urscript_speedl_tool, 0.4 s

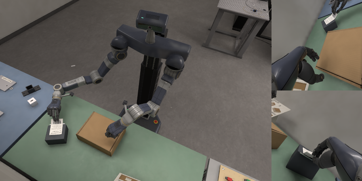R -472 1076 620, 8 65 -76, 6 -76 -64, 0, tips 15 39 124, 23 51 125, 6 54 125, -10 41 60, -21 40 54. L -61 992 491, 0 100 0, 94 0 34, 50, tips 15 -14 125, 24 -79 126, 6 -79 125, -10 -40 66, -21 -39 59. Base. Camera 1174, 5 76 65, 100 -7 0

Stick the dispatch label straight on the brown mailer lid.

speedl(in_tool([0.014, 0.113, -0.133, 0.04, -0.05, 0.01]), a=5) # right
rq_move(255) # right
set_thumb([0.000, 0.000, 0.000]) # right
set_index([0.000, 0.000, 0.000]) # right
set_middle([0.002, -0.005, -0.001]) # right
set_ring([-0.002, 0.002, -0.002]) # right
set_little([-0.001, 0.000, -0.003]) # right
speedl(in_tool([0.001, 0.000, 0.000, 0.00, 0.00, 0.00]), a=5) # left
rq_move(122) # left
set_thumb([0.000, 0.000, 0.000]) # left
set_index([0.000, 0.000, 0.000]) # left
set_middle([0.000, 0.000, 0.000]) # left
set_ring([0.000, 0.000, 0.000]) # left
set_little([0.000, 0.000, 0.000]) # left
set_base([0.000, 0.000, 0.000])
